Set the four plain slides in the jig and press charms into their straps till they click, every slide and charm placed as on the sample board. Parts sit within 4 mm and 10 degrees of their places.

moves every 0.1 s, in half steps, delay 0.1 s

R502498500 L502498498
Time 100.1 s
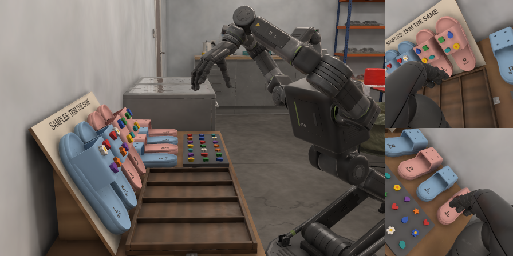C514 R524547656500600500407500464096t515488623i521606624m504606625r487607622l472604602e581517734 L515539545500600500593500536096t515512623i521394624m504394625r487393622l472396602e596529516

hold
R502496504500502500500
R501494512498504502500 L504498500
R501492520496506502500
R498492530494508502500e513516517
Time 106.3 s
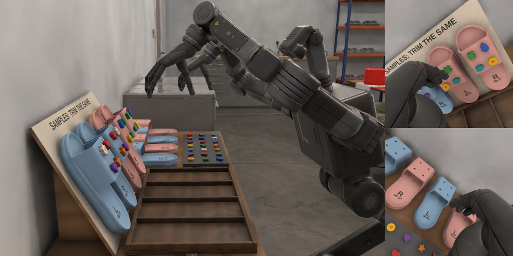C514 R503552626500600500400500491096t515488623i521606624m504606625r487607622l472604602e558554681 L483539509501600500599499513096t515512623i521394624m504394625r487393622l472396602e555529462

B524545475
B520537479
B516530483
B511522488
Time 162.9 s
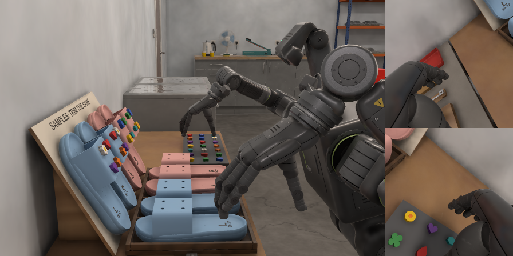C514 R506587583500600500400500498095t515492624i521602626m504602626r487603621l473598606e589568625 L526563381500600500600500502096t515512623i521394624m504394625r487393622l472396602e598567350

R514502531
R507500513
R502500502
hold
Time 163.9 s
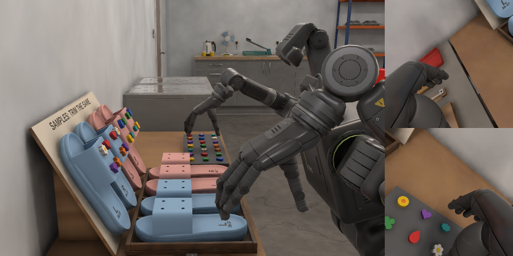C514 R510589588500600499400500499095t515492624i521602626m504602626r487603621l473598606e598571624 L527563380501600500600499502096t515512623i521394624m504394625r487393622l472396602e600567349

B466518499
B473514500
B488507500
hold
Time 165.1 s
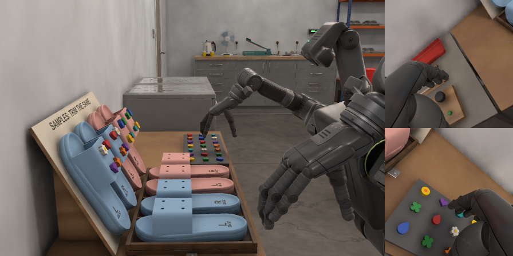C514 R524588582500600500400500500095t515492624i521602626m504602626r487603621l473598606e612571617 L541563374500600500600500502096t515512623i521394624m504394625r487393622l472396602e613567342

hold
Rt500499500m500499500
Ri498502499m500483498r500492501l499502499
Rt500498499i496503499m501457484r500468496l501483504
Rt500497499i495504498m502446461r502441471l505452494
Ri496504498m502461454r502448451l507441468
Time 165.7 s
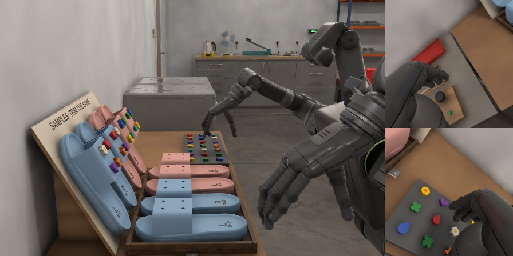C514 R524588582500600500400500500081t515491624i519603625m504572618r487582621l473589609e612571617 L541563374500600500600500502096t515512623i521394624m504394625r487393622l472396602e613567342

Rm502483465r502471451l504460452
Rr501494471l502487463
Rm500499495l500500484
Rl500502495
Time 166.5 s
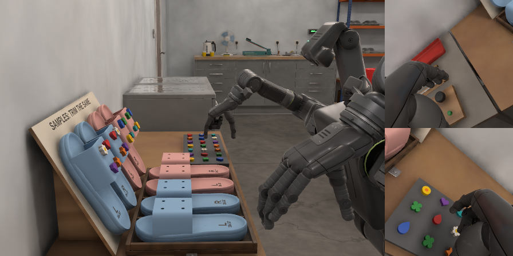C514 R524590582500600500400500499054t515499624i516593626m506544575r490540566l479539560e612571617 L541563374500600500600500502096t515512623i521394624m504394625r487393622l472396602e613567342

R502522502t500513500i500488500
R502522500t500514500i500487500
R500522500t500513500i500489500
R500522500t500509500i500495500
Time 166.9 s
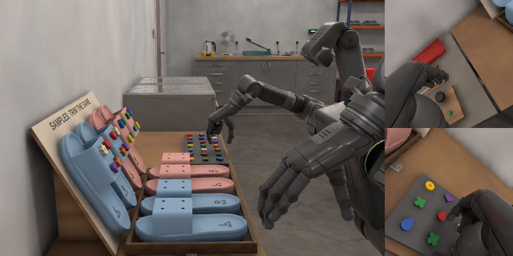C514 R524595582500600500400500499031t515514624i516577625m506544575r490540566l479539560e615572617 L541563374500600500600500502096t515512623i521394624m504394625r487393622l472396602e613567342

R502524500t500502500i500497500
R502524502t500502500
R500522502i500497500m500500499r500500499
R500522500t500507499i500492499m500500498r500500498l500500498
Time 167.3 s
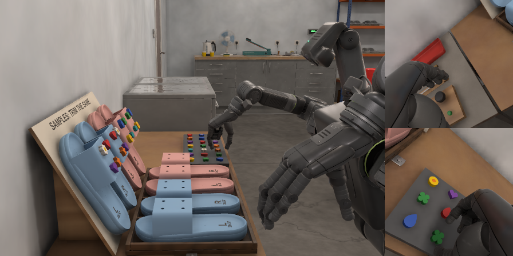C514 R524600582500600500400500500023t515520624i516573625m506544575r490540566l479539560e617572616 L541563374500600500600500502096t515512623i521394624m504394625r487393622l472396602e613567342

R500522500t500501500i500499500m501500500r501500500l500499500
R502520502i499502500m500500501l500500501
R502516502r500500501l500500501
R500508500
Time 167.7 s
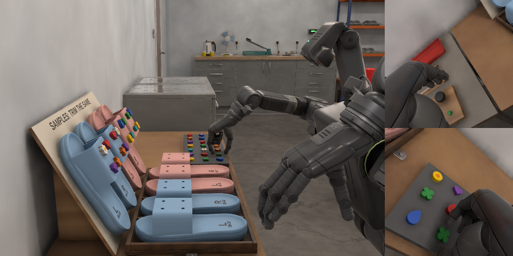C514 R524605582500600500400500500020t515522624i515571625m506543574r491540566l479539560e618572616 L541563374500600500600500502096t515512623i521394624m504394625r487393622l472396602e613567342

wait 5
R500500502
hold
hold
hold
Rt500506500i500495500
Rt500512500i500490500
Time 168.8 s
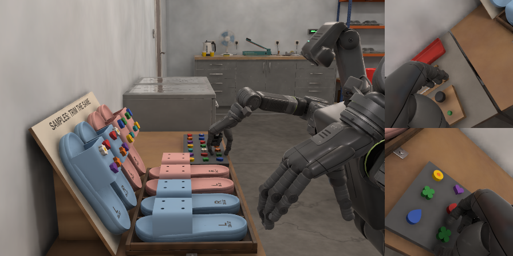C514 R524605582500600500400500499022t515521624i515572625m506543575r490540566l479539560e619572616 L541563374500600500600500502096t515512623i521394624m504394625r487393622l472396602e613567342

Rt500513500i501488500
Rt500513499i501489500
Rt500509498i500496499m500500499r500500499l500500499
Rt501507497i501494497m500500497r500500497l501500497
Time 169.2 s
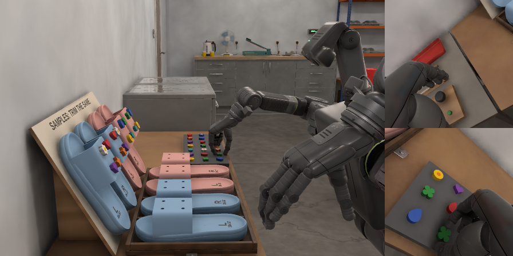C514 R524605583500600500400500500008t515530625i516563626m506543574r490540566l479539560e619572616 L541563374500600500600500502096t515512623i521394624m504394625r487393622l472396602e613567342

hold
Rt501510498i501492498m500500497r500500497
Rm500500497r500500497l501500497
Rm500500497
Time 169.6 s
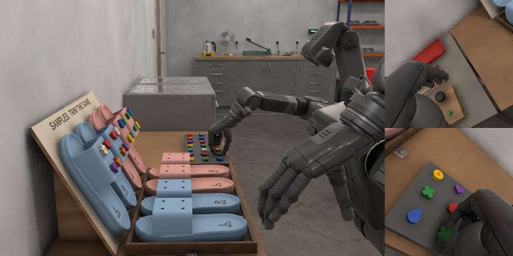C514 R524605583500600500400500499007t515531624i516562625m506544572r490540563l479539557e619572616 L541563374500600500600500502096t515512623i521394624m504394625r487393622l472396602e613567342

Rm500500497r500500497
Rm500500497r500501497l500501498
hold
R500496500m500500497
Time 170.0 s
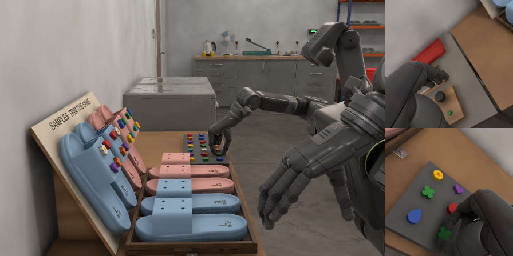C514 R524605583500600500400500500007t515531625i515562625m506544568r490540560l479539554e619572616 L541563374500600500600500502096t515512623i521394624m504394625r487393622l472396602e613567342

R500484500r499501499l500501499
R496466496
R493450489
R482440473t500508498m500501499r500501499
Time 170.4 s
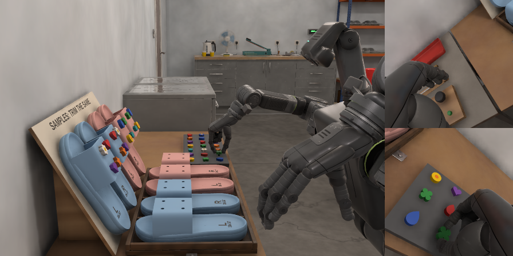C514 R524602582500600500400500499007t515531625i515562625m506544565r490541558l479541553e617572616 L541563374500600500600500502096t515512623i521394624m504394625r487393622l472396602e613567342

R464434449
R449434430
R444440422
R444448420
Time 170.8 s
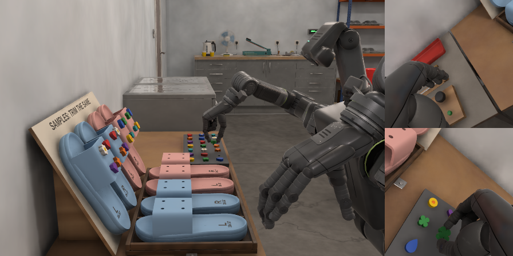C514 R517589573500600500400500499007t515531625i515562625m506545564r490542558l478541552e602566618 L541563374500600500600500502096t515512623i521394624m504394625r487393622l472396602e613567342

R440456415500498500500e385450476
R438470411e392448466 Le500500500
R437482407
R436494409
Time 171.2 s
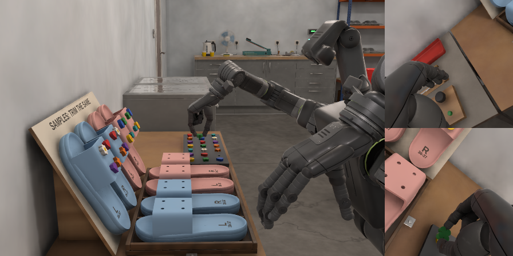C514 R504580555500600500400500499007t515531625i515562625m506545564r490542558l479541552e578556613 L541563374500600500600500502096t515512623i521394624m504394625r487393622l472396602e613567342

R434498409
R438502411
R440504413e418478436
R451504428e438478443
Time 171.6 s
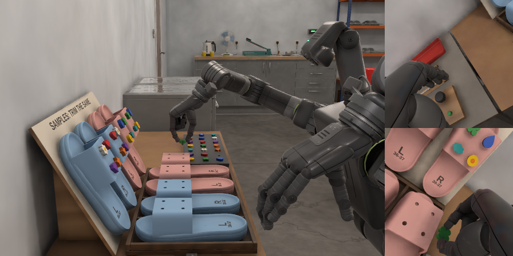C514 R490580535501600500400501499007t515531625i515562625m506545564r490542558l479541552e556550601 L540563374500600500600500502096t515512623i521394624m504394625r487393622l472396602e613567342

R466504447
R480502470
R491500487
hold
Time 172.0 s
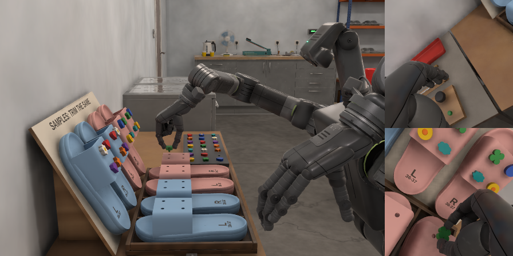C514 R482581523500600500400500499007t515531625i515562625m506545564r490542558l479541552e546547591 L540563373500600500600500502096t515512623i521394624m504394625r487393622l472396602e612568342

hold
hold
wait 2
R504498504
hold
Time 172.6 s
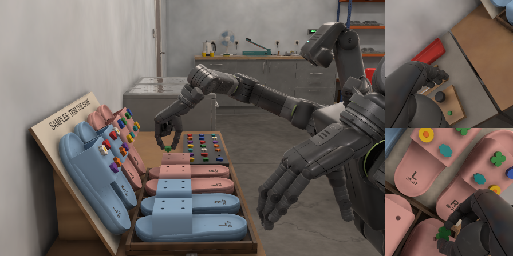C514 R481581522500600500400500499007t515531625i515562625m506545564r490542558l479541552e546547591 L541563374500600500600500502096t515512623i521394624m504394625r487393622l472396602e612568342

R504496504
hold
R502498502
hold
R502508502
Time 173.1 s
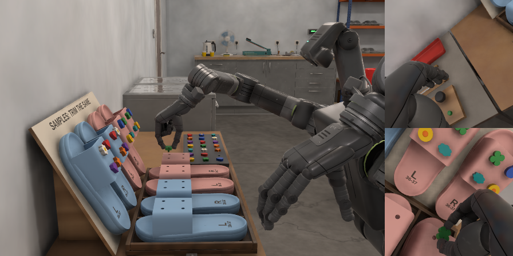C514 R482581523500600500400500499007t515531625i515562625m506545564r490542558l479541552e546547591 L541563374500600500600500502096t515512623i521394624m504394625r487393622l472396602e612568342

R502516502
R502520502
R502520502
R502516502
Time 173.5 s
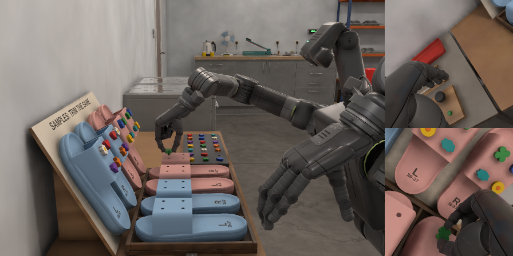C514 R482584523500600500400500499007t515531625i515562625m506545564r490542558l479541552e546549592 L541563374500600500600500502096t515512623i521394624m504394625r487393622l472396602e612568342

R502514502
hold
R502502500
hold
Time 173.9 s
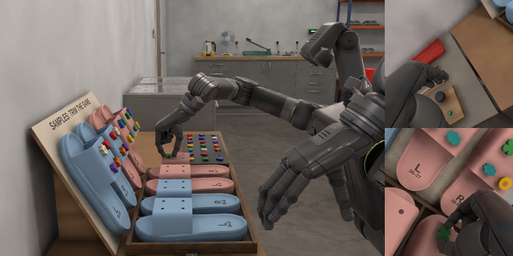C514 R482587523500600500400500499007t515531625i515562625m506545564r490542558l479541552e546551592 L541563374500600500600500502096t515512623i521394624m504394625r487393622l472396602e612568342

hold
R502498502t500506498i501493498
Rt500502499i500497499
Rt500499500i500501500
Rt500499500
Rt500498500i500502500
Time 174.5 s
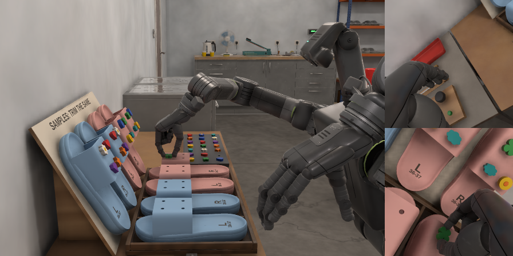C514 R482587523500600500400500499009t515530625i515563625m506545564r490542558l479541552e546550592 L541563374500600500600500502096t515512623i521394624m504394625r487393622l472396602e612568342

Rt500498500i500502500
Rt501495500i500505500m500500501r500500501l500500501
Ri500504500m500500502r500499504l500498503
Rt501497500m500497505l501498503
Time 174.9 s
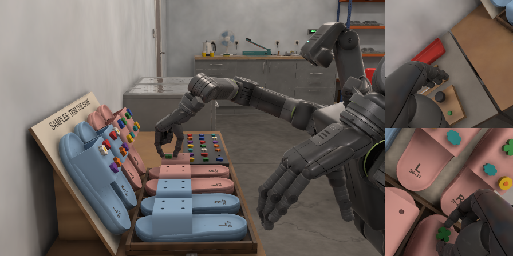C514 R482587523500600500400500499014t515526625i515567626m506545565r490542558l478541553e546550592 L541563374500600500600500502096t515512623i521394624m504394625r487393622l472396602e612568342

Rm500499504l501498503
Rt500501500r500500502l501499503
Rm500500502r500500502l500500502
Rm500500502r500500502l500500502
R502496502m500500502r500500502
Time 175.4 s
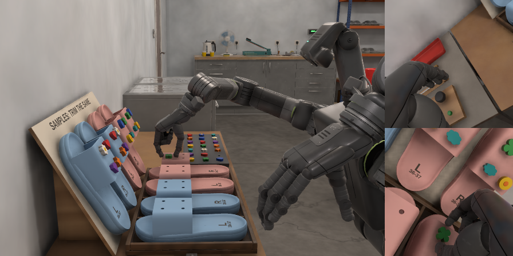C514 R482587523500600500400500499016t515525625i515569626m507543570r490541563l479539557e546550592 L541563374500600500600500502096t515512623i521394624m504394625r487393622l472396602e612568342

Rm500500502r500500502l500500502
R502492502m500500502r500500502
R502488502m500500502
R506482500m500500502
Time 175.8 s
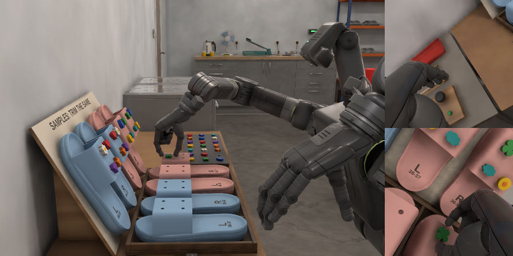C514 R482587523500600500400500499015t515526625i515569626m507543572r490541565l478539559e546550592 L541563374500600500600500502096t515512623i521394624m504394625r487393622l472396602e612568342

R512480501
R522486502m500501502
R532494502
R528502502
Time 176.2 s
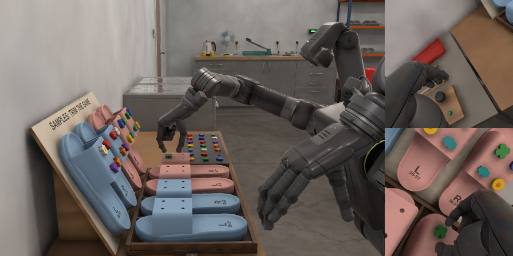C514 R485584523500600500400500499015t515526625i515569626m507543574r490541566l478539560e547549592 L541563374500600500600500502096t515512623i521394624m504394625r487393622l472396602e612568342

R514510501
R504522500
R502530500e500508502
R504528502e500504500
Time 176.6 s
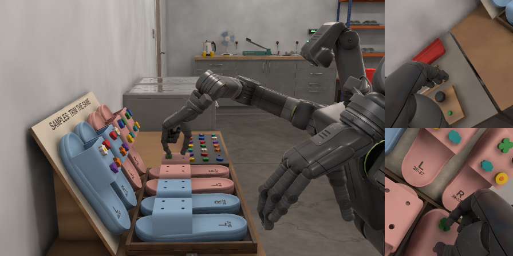C514 R487586523499600499400499499015t515526625i515568625m507544575r490541566l478539560e548550594 L541563374500600500600500502096t515512623i521394624m504394625r487393622l472396602e612568342

hold
R504524502502500494500
hold
hold
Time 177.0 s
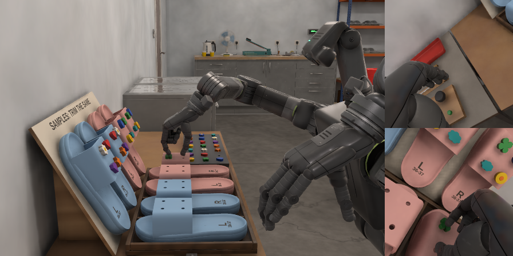C514 R487586523497600499400497499015t515526625i515568625m507544575r490541566l478539560e549550594 L541563373500600500600500502096t515512623i521394624m504394625r487393622l472396602e613568342

R504508504
R504492506
R505470518i499501501
R509452537500504498500
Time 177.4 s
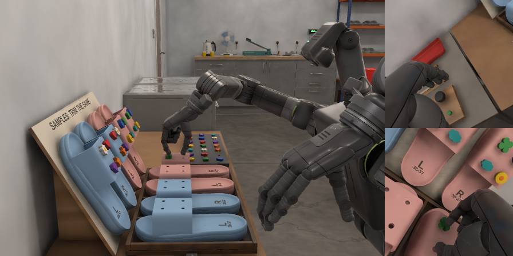C514 R487585523500600500400500499016t515526625i515569625m507544575r490541566l478539560e548550594 L540563374500600500600500502096t515512623i521394624m504394625r487393622l472396602e612568342

R517460567500510500500i500499500
R523480596500516500500
R524494608498518498500e564518551
R522500608500518498500e567514547
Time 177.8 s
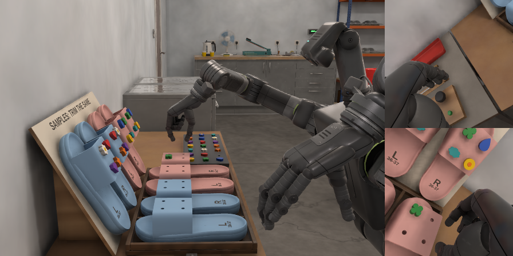C514 R491579539500600500400500507016t515526625i515568626m507544575r490541566l478539560e556550600 L541563374500600500600500502096t515512623i521394624m504394625r487393622l472396602e613568342

R522500608500518500500
R522496606500518500500
R524500608500516500500
R522500608502516500500
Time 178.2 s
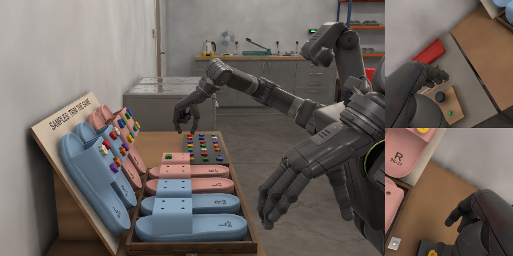C514 R495579561500600499402500520016t515526625i515568626m507544575r490541566l478539560e571554610 L541563374500600500600500502096t515512623i521394624m504394625r487393622l472396602e612568342

R522500608502516500500
R522498606500516500500
R522498606500516500500
R522500606500516500500
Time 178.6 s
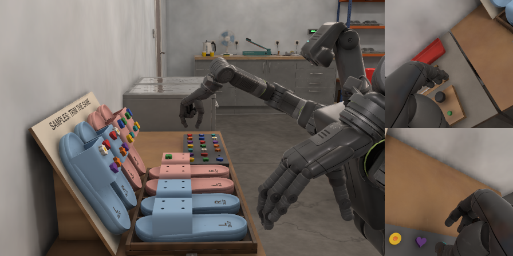C514 R499579584500600499405500531016t515526625i515568626m507544575r490541566l478539560e584560615 L541563374500600500600500502096t515512623i521394624m504394625r487393622l472396602e612568342

R522506606500518500500
R522510604502520500500
R522514604502518500500
R523522602502516500500
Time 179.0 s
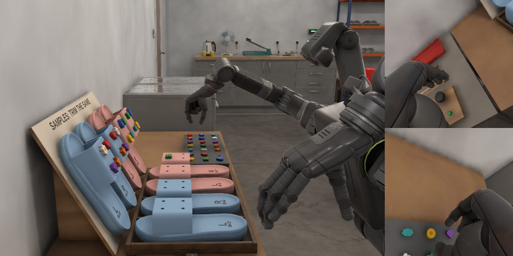C514 R503581606500600500410500543016t515526625i515568626m507544575r490541566l478539560e594564617 L541563374500600500600500502096t515512623i521394624m504394625r487393622l472396602e612568342

R523536600500516500500
R521546594500516500500
R518554588500516500500
R516560577502514500500e524514502
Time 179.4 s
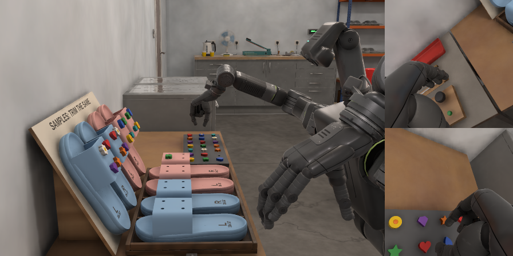C514 R507589627500600499416501554016t515526625i515568626m507544575r490541566l478539560e602567618 L541563374500600500600500502096t515512623i521394624m504394625r487393622l472396602e612568342

R514560557502510500500e520516499 Le502496498
R507556535502506500500
R503546516500504502500
R504540502500502500500
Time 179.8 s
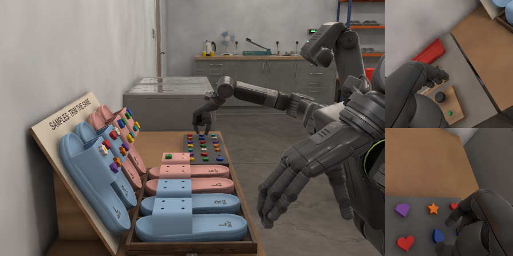C514 R509601638500600500419500559016t515526625i515568626m507544575r490541566l478539560e606569617 L541563374500600500600500502096t515512623i521394624m504394625r487393622l472396602e613567342

R502520498
hold
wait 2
Rt500506500i500494500
R500500498500498500500i501489500
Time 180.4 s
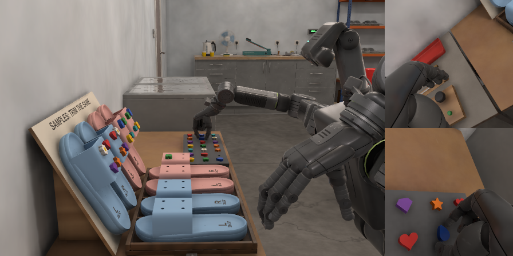C514 R510605638500600500420500559015t515526625i515568626m507544575r490541566l478539560e607569617 L541563374500600500600500502096t515512623i521394624m504394625r487393622l472396602e613567342

Ri500494500
Rt500505500i501493500
Rt500504499i501495499m500500499
Rt500508497i501491497m500500497r500500498l501501498
